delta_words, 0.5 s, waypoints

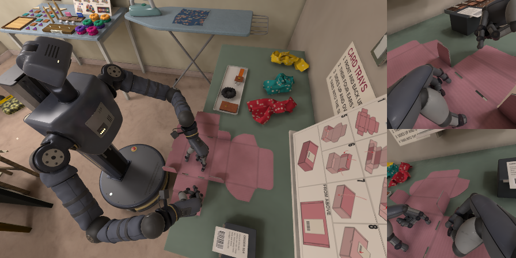R -40 735 208, 8 61 79, 98 10 -17, 0, tips 21 44 80, 17 48 124, 6 43 75, -10 40 66, -22 39 59. L -38 788 333, -25 90 -37, -82 0 57, 50, tips 16 -3 125, 15 -91 125, 6 -44 74, -10 -41 66, -22 -39 60. Base. Camera 1605, -5 83 56, 100 6 0

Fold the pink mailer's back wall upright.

R right 17 up 1 near 10 tipleft 2t501500500i500501501m500501500r500500500l500500500 L left 1 down 9 tipaway 0 close 1t497499500i500500500m500500499r500500500l500500500 B500500500
